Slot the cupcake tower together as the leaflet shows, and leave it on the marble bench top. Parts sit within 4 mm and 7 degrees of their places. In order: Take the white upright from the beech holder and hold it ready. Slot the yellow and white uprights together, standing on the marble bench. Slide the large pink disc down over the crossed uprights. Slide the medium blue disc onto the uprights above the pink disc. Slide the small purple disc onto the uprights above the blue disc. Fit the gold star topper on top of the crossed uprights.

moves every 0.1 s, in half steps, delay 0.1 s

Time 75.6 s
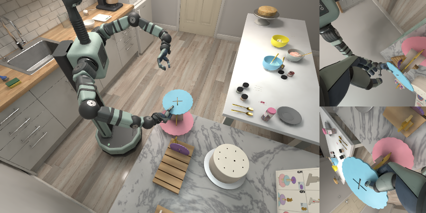C552 R514694399558477578531595505000t514533605i518545606m504543604r490539601e413646362 L507667461548539421588481544019t513477605i518445605m504445605r489444602e452623537

hold
hold
hold
R498504501499502498500
R500510500
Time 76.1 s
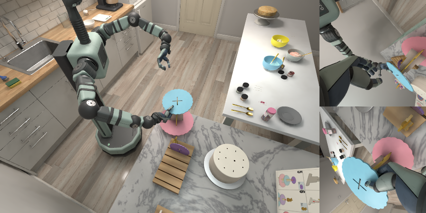C552 R514693399558477579531595505000t514533605i518545606m504543604r490539601e413646362 L507667461548539421588481544019t513477605i518445605m504445605r489444602e452623537

R501508502
R502502506
R504500507
R504498507
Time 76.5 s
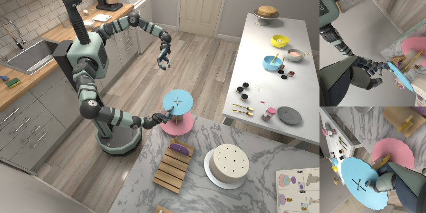C552 R514695399558477578532595504000t514533605i518545606m504543604r490539601e414646362 L507667461548539421588481544019t513477605i518445605m504445605r489444602e452623537

R501494504495500507500
R497492503490500510500
R493490501487500513500
R490494498487500513500
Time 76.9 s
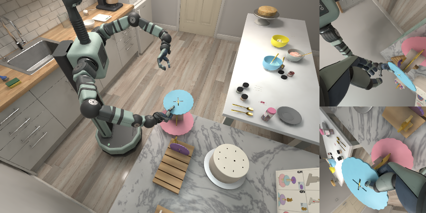C552 R515695399559482579528596501000t514533605i518545606m504543604r490539601e415644363 L507667461548539421588481544019t513477605i518445605m504445605r489444602e452623537

R492496499492500509500
R496496501
hold
hold
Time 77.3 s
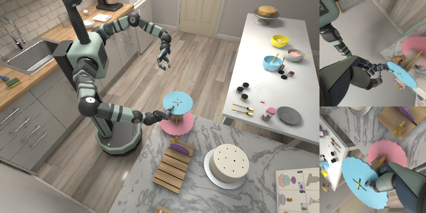C552 R514695399560491580521598495000t514533605i518545606m504543604r490540601e414642362 L507667461548539421588481544019t513477605i518445605m504445605r489444602e452623537

R497520503
R497542503
R497552503
R498548504500500500500t500524489m500499500
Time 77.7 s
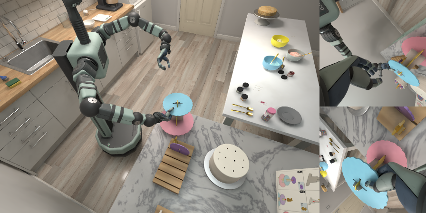C552 R514700399560491580521598495000t514533605i518545606m504543604r490540601e416643363 L507667461548539421588481544019t513477605i518445605m504445605r489444602e452623537

R497530503
hold
hold
hold
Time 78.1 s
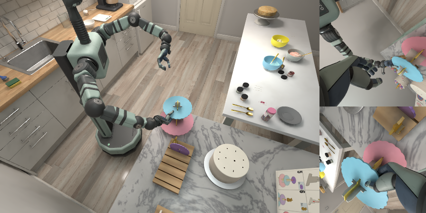C552 R515707399560491580521598496000t513533605i518545606m504543605r490540601e419646364 L507667461548539421588481544019t513477605i518445605m504445605r489444602e452623537

hold
hold
R500496503
R500496503
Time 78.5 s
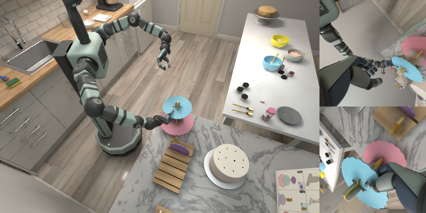C552 R514707399560491580521598496000t513533605i518545606m504543605r490540601e419646364 L507667461548539421588481544019t513477605i518445605m504445605r489444602e452623537

hold
hold
R497528503498500501500
R497558503
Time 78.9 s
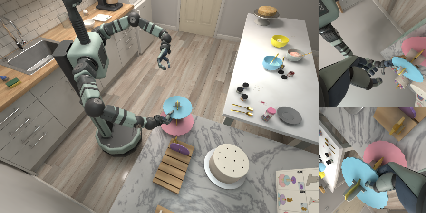C552 R515707399560491580521598495000t513533605i518544606m504543605r490540601e419646364 L507667461548539421588481544019t513477605i518445605m504445605r489444602e452623537

R497572503500500503500
R497568503
R495550504
R495530504
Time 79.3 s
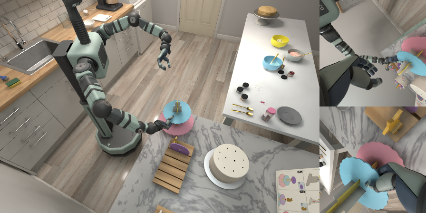C552 R515722399560492580519598495000t513533605i518544606m504543605r490540601e425652367 L507667461548539421588481544019t513477605i518445605m504445605r489444602e452623537

R497510503
hold
hold
hold
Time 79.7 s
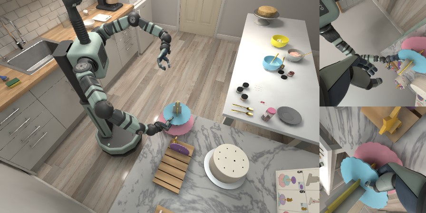C552 R514725399560492580520598495000t513533605i518544606m504543605r490540601e426655369 L507667461548539421588481544019t513477605i518445605m504445605r489444602e452623537

Rt500513495i499491496r500499499
Rt500501500i500500501m500499500r500499500
Rt500499500i500501500m500501500r500501500
hold
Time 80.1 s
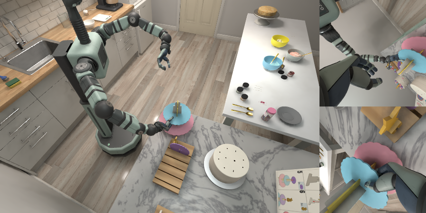C552 R514725399560492580519598495001t513531605i519545606m504543605r490540602e426655369 L507667461548539421588481544019t513477605i518445605m504445605r489444602e452623537

Rt500500499i500501500m500502500r500502500
Rm500502500
Rt500496499i500505499m500505500r500505500
Rt499492499i500509499m500509500r500510500
Rt499491500i499510500m500510501r500513500
Rt499495500r500511501
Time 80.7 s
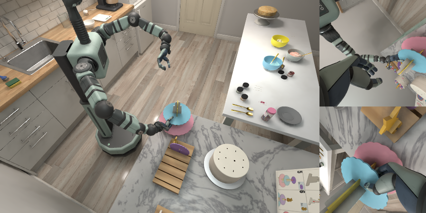C552 R514725399560492580519598495011t513527604i519550605m504549605r490546601e426655369 L507667461548539421588481544019t513477605i518445605m504445605r489444602e452623537

Ri499503500m500504500
hold
R488496489
R469496466
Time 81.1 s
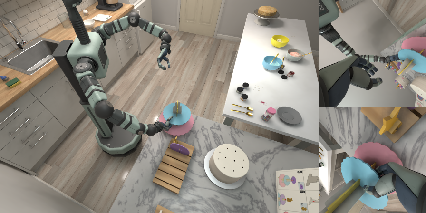C552 R514725399560492580520598495023t512522604i517557605m504557605r490557602e426655369 L507667461548539421588481544019t513477605i518445605m504445605r489444602e452623537

R457498448
R453498443
R457494448497502503500
R463488455490502503500
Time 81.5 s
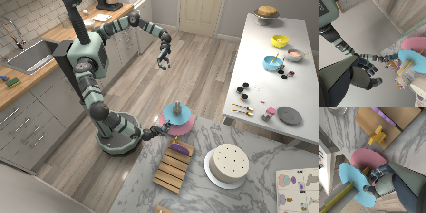C552 R507725390560492580520598495023t512521604i517557605m504557605r490557602e420655365 L507667461548539421588481544019t513477605i518445605m504445605r489444602e452623537

R476482465478504508500
R488480473466506512500
R499480477456508516500
R505484475450510518500
